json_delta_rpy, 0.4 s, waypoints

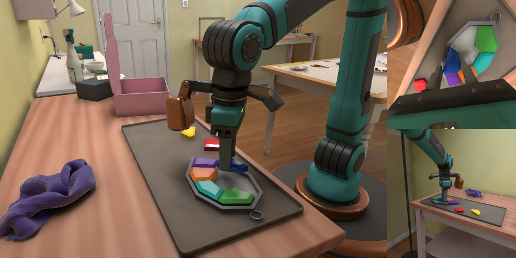R 644 -82 49, 0 0 -100, 91 42 0, 44. Camera 1039 199 326, -66 -63 -40, -69 73 -1

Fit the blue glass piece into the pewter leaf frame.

{"arm": {"position": {"x": -0.4, "y": -1.1, "z": -16.0}, "grip": 0.35}}
